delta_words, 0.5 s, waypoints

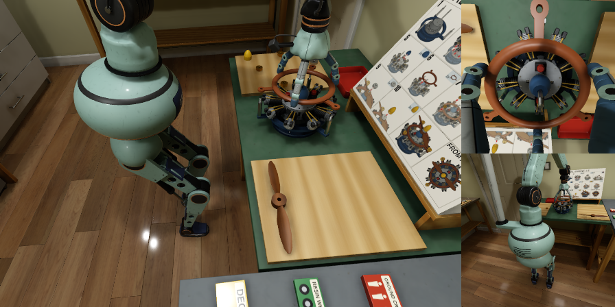R 179 408 610, -1 100 -1, 41 1 91, 142, tips 0 -89 142, 76 44 142, -77 43 142. Base. Camera 1342, -3 74 67, 100 4 0

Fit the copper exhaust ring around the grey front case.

R left 1 down 23 away 4 cw 1t500518506i472485508m526486508 B500500500
